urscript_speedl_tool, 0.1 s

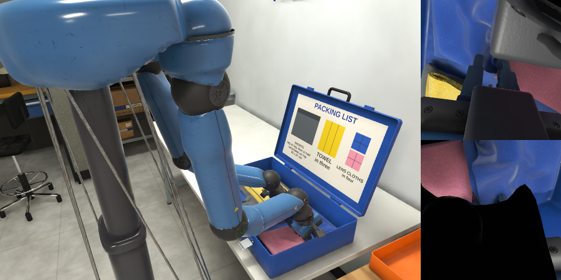R 322 816 798, 37 93 10, 80 -37 48, 23. L 272 804 885, 44 90 -2, -79 38 -48, 24. Base. Camera 850, -3 43 90, 100 7 0

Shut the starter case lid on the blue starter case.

speedl(in_tool([-0.007, -0.020, -0.057, 0.00, 0.00, 0.00]), a=5) # right
rq_move(184) # right
speedl(in_tool([0.013, 0.019, -0.052, 0.00, 0.00, 0.00]), a=5) # left
rq_move(191) # left
set_base([0.000, 0.000, 0.00])
